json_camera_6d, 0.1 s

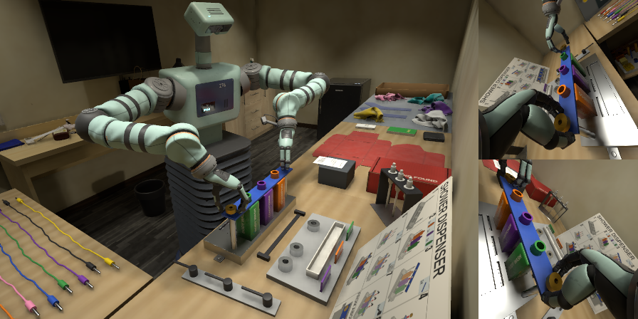R -23 121 698, 4 92 40, 99 2 -16, 35, tips 13 15 104, 20 63 105, 6 63 105. L 149 15 920, 6 92 40, 6 -40 91, 35, tips 13 -15 104, 20 -63 106, 5 -63 105. Base. Camera 544, -6 -92 -40
{"right": {"position": [-0.023, 0.121, 0.698], "rotation": [0.151, -0.399, 0.904, 0.987, 0.020, -0.157], "gripper": 0.035, "thumb": [0.013, 0.015, 0.104], "index": [0.020, 0.063, 0.105], "middle": [0.006, 0.063, 0.105]}, "left": {"position": [0.149, 0.015, 0.920], "rotation": [-0.996, 0.025, 0.080, 0.064, -0.400, 0.914], "gripper": 0.035, "thumb": [0.013, -0.015, 0.104], "index": [0.020, -0.063, 0.106], "middle": [0.005, -0.063, 0.105]}, "base": [0.000, 0.000, 0.000]}

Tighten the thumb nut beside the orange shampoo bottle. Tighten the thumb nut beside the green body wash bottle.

{"right": {"position": [-0.022, 0.122, 0.699], "rotation": [-0.272, -0.368, 0.889, 0.961, -0.148, 0.232], "gripper": 0.035, "thumb": [0.013, 0.015, 0.104], "index": [0.020, 0.063, 0.105], "middle": [0.006, 0.063, 0.105]}, "left": {"position": [0.151, 0.014, 0.919], "rotation": [-0.933, 0.189, -0.306, -0.355, -0.354, 0.865], "gripper": 0.035, "thumb": [0.013, -0.015, 0.104], "index": [0.019, -0.064, 0.105], "middle": [0.005, -0.063, 0.105]}, "base": [0.000, 0.000, 0.000]}
